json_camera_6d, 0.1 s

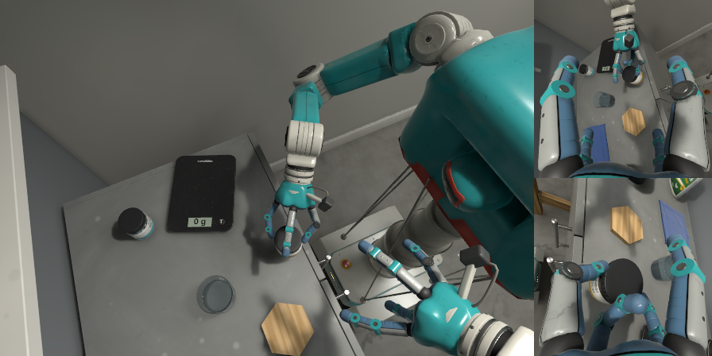R 49 125 677, -12 96 27, -98 -16 13, 55, tips 0 -32 123, 72 0 123, 0 36 125, 17 0 79. L 167 150 458, -53 -23 82, 73 -62 29, 126, tips 0 73 123, 73 0 123, 0 -73 123, -73 0 123. Camera 768, -4 -43 -90
{"right": {"position": [0.049, 0.125, 0.677], "rotation": [-0.166, 0.252, -0.954, -0.979, -0.156, 0.129], "gripper": 0.055, "thumb": [0.000, -0.032, 0.123], "index": [0.072, 0.000, 0.123], "middle": [0.000, 0.036, 0.125], "ring": [0.017, 0.000, 0.079]}, "left": {"position": [0.167, 0.150, 0.458], "rotation": [-0.434, -0.752, -0.496, 0.731, -0.616, 0.294], "gripper": 0.126, "thumb": [0.000, 0.073, 0.123], "index": [0.073, 0.000, 0.123], "middle": [0.000, -0.073, 0.123], "ring": [-0.073, 0.000, 0.123]}}

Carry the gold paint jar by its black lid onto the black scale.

{"right": {"position": [0.049, 0.126, 0.677], "rotation": [-0.165, 0.252, -0.954, -0.979, -0.156, 0.129], "gripper": 0.040, "thumb": [0.000, -0.023, 0.120], "index": [0.072, 0.000, 0.123], "middle": [0.000, 0.024, 0.123], "ring": [0.017, 0.000, 0.080]}, "left": {"position": [0.167, 0.150, 0.458], "rotation": [-0.434, -0.753, -0.495, 0.731, -0.615, 0.295], "gripper": 0.126, "thumb": [0.000, 0.073, 0.123], "index": [0.073, 0.000, 0.123], "middle": [0.000, -0.073, 0.123], "ring": [-0.073, 0.000, 0.123]}}
